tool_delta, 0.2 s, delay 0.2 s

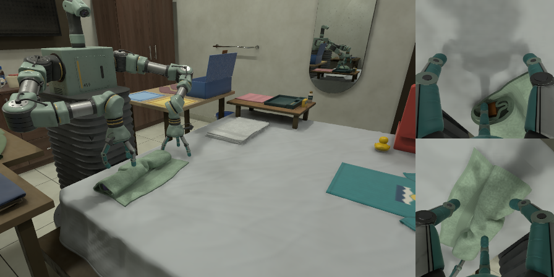R -342 478 950, 9 99 -5, -85 10 52, 100, tips 0 -58 147, 50 29 147, -51 29 146. L -165 570 1256, 0 100 0, 85 0 -52, 142, tips 0 82 147, 71 -41 146, -68 -41 148. Base. Camera 597, 0 37 93, 100 0 0

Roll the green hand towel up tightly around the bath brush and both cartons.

R500500500500500500501t500499500i500499500m500500500 L496497430499500500500t500499500i500500500m497500499 B500500500
